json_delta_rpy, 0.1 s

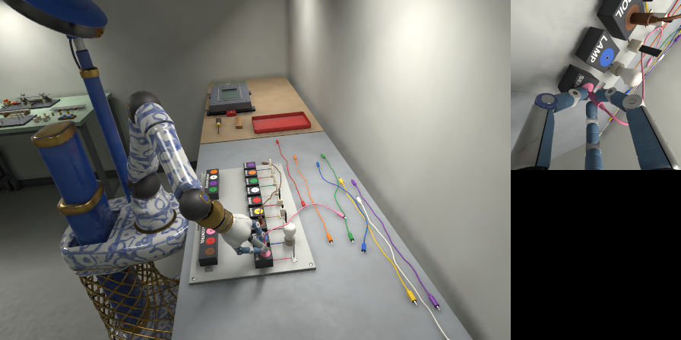R 446 -317 79, 61 16 -78, 78 5 62, 14, tips 0 -23 147, 11 1 144, -12 -1 144. Base. Camera 412 -934 702, 4 85 -52, 99 -9 -7

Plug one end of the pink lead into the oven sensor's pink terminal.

{"arm": {"position": {"x": 0.0, "y": -0.1, "z": -2.1}, "grip": 0.00}}
